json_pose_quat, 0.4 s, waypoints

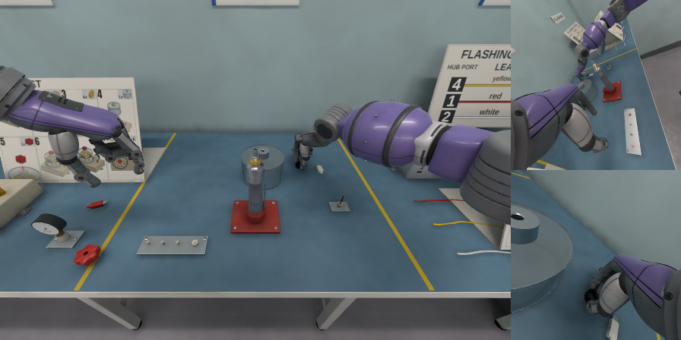R 722 -150 16, 0 0 -100, 98 17 0, 20, tips 15 27 124, 24 63 125, 6 60 125, -10 40 65. L 450 235 203, 0 1 -100, -49 87 0, 32, tips 15 -14 124, 15 -79 126, 6 -44 74, -10 -40 65. Base. Head 0 40. Camera 202 0 420, 77 0 -64, 0 -100 0
{"right": {"position": [0.722, -0.150, 0.016], "rotation": [0.000, 0.643, 0.766, 0.000], "gripper": 0.020, "thumb": [0.015, 0.027, 0.124], "index": [0.024, 0.063, 0.125], "middle": [0.006, 0.060, 0.125], "ring": [-0.010, 0.040, 0.065]}, "left": {"position": [0.450, 0.235, 0.203], "rotation": [0.001, -0.254, 0.967, 0.003], "gripper": 0.032, "thumb": [0.015, -0.014, 0.124], "index": [0.015, -0.079, 0.126], "middle": [0.006, -0.044, 0.074], "ring": [-0.010, -0.040, 0.065]}, "base": [0.000, 0.000, 0.000], "head": [0.002, 0.699]}

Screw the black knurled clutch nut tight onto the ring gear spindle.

{"right": {"position": [0.713, -0.143, 0.054], "rotation": [0.002, 0.645, 0.765, 0.001], "gripper": 0.005, "thumb": [0.016, 0.035, 0.123], "index": [0.023, 0.060, 0.124], "middle": [0.006, 0.056, 0.124], "ring": [-0.010, 0.040, 0.060]}, "left": {"position": [0.450, 0.236, 0.203], "thumb": [0.014, -0.015, 0.125], "ring": [-0.010, -0.040, 0.066]}, "base": [0.001, 0.000, 0.000], "head": [0.000, 0.699]}
